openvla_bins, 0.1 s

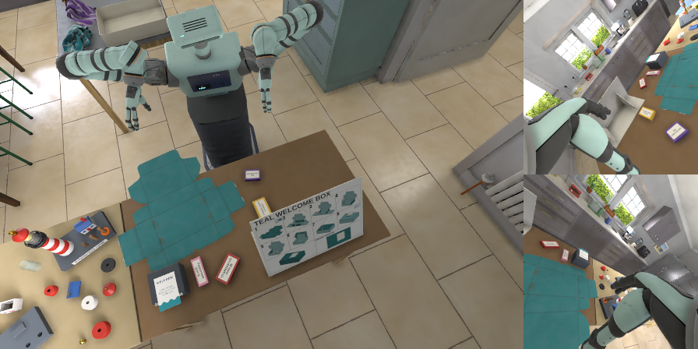R -425 -201 943, 1 57 82, -25 79 -56, 81, tips 13 -10 103, 18 89 104, 3 90 105. L 12 -267 957, 5 57 82, -10 -81 57, 81, tips 13 10 103, 18 -89 104, 3 -90 105. Base. Camera 1878, -4 -45 -89

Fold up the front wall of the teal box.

127 128 128 128 128 128 255 128 128 128 128 128 128 128 128 128 127 128 128 128 128 128 255 128 128 128 128 128 128 128 128 128 130 119 130
